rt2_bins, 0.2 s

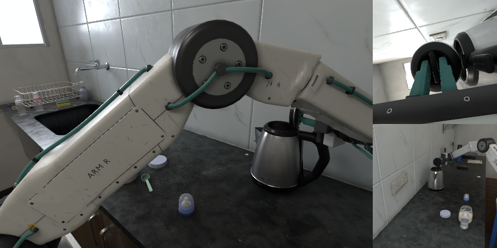R 909 -267 255, 41 91 -6, 0 -6 -100, 16. Camera 241 -424 472, 68 63 -37, 67 -74 -3

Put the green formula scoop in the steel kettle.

0 124 115 129 128 128 128 217
